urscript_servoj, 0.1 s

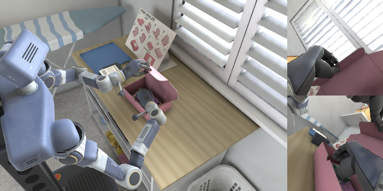R joints 28 42 -57 78 101 -56 -66, 518 55 826, 12 63 -76, 14 75 65, 26, tips 15 27 124, 21 67 125, 4 67 125, -12 68 122, -27 69 109. L joints 31 56 -81 114 -31 -70 68, 574 56 1009, 88 0 -47, -47 7 -88, 0, tips 16 -42 124, 22 -54 125, 4 -53 125, -13 -51 122, -27 -50 108. Torso joints 444. Base. Camera 86 -719 1773, 35 60 -72, 86 -52 -1
servoj([0.4842, 0.7400, -0.9994, 1.3581, 1.7585, -0.9691, -1.1527]) # right
rq_move(187) # right
set_thumb([0.015, 0.027, 0.124]) # right
set_index([0.021, 0.067, 0.125]) # right
set_middle([0.004, 0.067, 0.125]) # right
set_ring([-0.012, 0.068, 0.122]) # right
set_little([-0.027, 0.069, 0.109]) # right
servoj([0.5368, 0.9782, -1.4060, 1.9863, -0.5495, -1.2278, 1.1857]) # left
rq_move(255) # left
set_thumb([0.016, -0.042, 0.124]) # left
set_index([0.022, -0.054, 0.125]) # left
set_middle([0.004, -0.053, 0.125]) # left
set_ring([-0.013, -0.051, 0.122]) # left
set_little([-0.027, -0.050, 0.108]) # left
set_torso([0.444])
set_base([0.000, 0.000, 0.0000])

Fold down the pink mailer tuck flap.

servoj([0.4853, 0.7403, -1.0002, 1.3613, 1.7551, -0.9652, -1.1480]) # right
rq_move(185) # right
set_middle([0.004, 0.068, 0.125]) # right
servoj([0.6097, 0.8620, -1.5412, 1.9281, -0.8362, -1.1424, 1.3492]) # left
set_thumb([0.016, -0.042, 0.123]) # left
set_index([0.021, -0.055, 0.125]) # left
set_middle([0.003, -0.054, 0.125]) # left
set_ring([-0.013, -0.052, 0.122]) # left
set_little([-0.028, -0.053, 0.109]) # left
set_torso([0.443])
set_base([0.000, 0.000, 0.0003])
